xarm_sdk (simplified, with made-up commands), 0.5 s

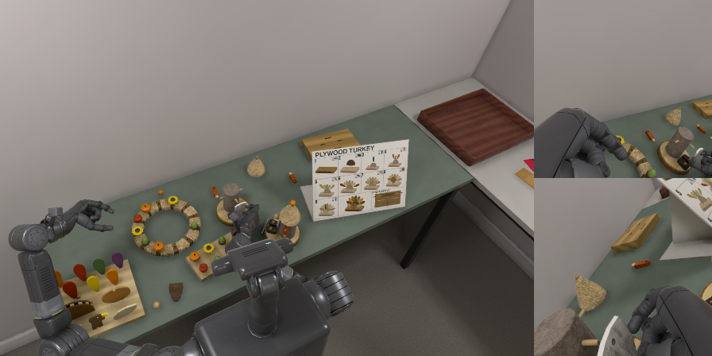R 548 -213 81, 90 3 -43, 4 -100 2, 25, tips 16 19 106, 16 75 107, 6 43 70, -10 41 62, -21 39 56. L 513 233 330, -24 -78 -57, -95 30 0, 27, tips 15 -18 124, 15 -76 126, 6 -44 74, -10 -40 66, -22 -39 60. Base. Camera -305 244 1374, 55 -36 -75, -48 -88 7
right.set_servo_cartesian([547.8, -213.3, 80.8, 177.8, -64.3, 4.2])
right.set_gripper_position(221)
right.move_thumb(16.4, 19.3, 106.2)
right.move_index(16.3, 75.3, 107.3)
right.move_middle(6.2, 43.2, 69.9)
right.move_ring(-10.1, 40.6, 62.4)
right.move_little(-21.0, 39.4, 56.3)
left.set_servo_cartesian([512.9, 232.7, 330.0, 179.9, -55.0, -107.2])
left.set_gripper_position(238)
left.move_thumb(15.1, -17.9, 124.5)
left.move_index(15.4, -75.8, 125.9)
left.move_middle(6.1, -43.7, 74.0)
left.move_ring(-10.0, -40.1, 65.9)
left.move_little(-21.7, -39.3, 59.7)
base.move(0.0, 0.0, 0.0)

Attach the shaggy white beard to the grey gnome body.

right.set_servo_cartesian([553.3, -214.0, 80.7, 177.8, -64.3, 4.2])
right.set_gripper_position(211)
right.move_thumb(15.8, 19.9, 106.6)
right.move_index(16.2, 74.2, 107.1)
right.move_middle(6.2, 43.2, 70.0)
right.move_ring(-10.2, 40.7, 62.6)
right.move_little(-20.6, 39.3, 56.2)
left.set_servo_cartesian([512.8, 232.6, 330.1, 179.9, -55.0, -107.2])
left.set_gripper_position(237)
left.move_thumb(15.2, -17.6, 124.5)
left.move_middle(6.0, -43.7, 73.8)
left.move_ring(-10.0, -40.2, 65.2)
left.move_little(-21.4, -39.4, 59.7)
base.move(0.0, -0.3, 0.0)
